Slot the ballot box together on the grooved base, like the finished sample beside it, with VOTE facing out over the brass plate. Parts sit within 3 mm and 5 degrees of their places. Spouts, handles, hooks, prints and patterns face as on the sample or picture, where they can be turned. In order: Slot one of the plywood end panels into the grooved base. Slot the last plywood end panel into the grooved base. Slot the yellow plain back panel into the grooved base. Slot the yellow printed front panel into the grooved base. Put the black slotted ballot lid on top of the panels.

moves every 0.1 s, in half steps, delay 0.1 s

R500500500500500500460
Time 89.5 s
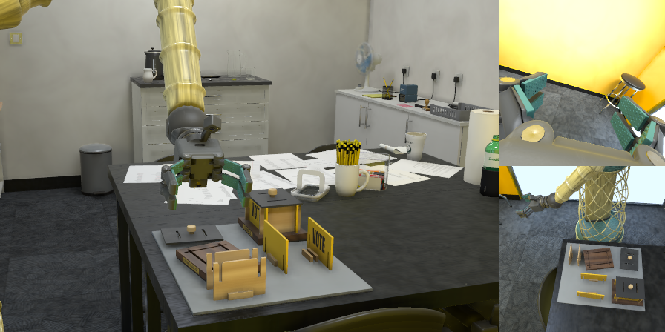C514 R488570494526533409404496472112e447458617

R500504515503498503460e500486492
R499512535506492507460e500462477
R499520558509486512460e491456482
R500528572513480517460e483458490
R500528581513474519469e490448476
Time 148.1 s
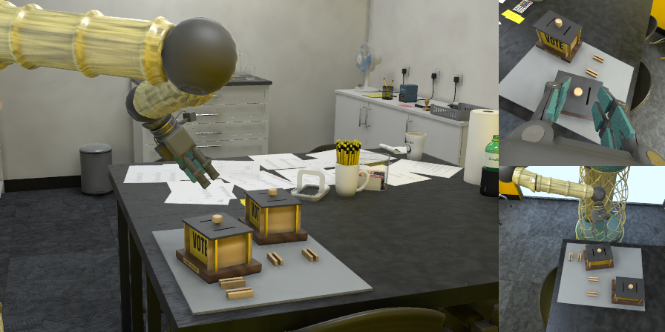C514 R476591615555578531549500413049e484514489

done
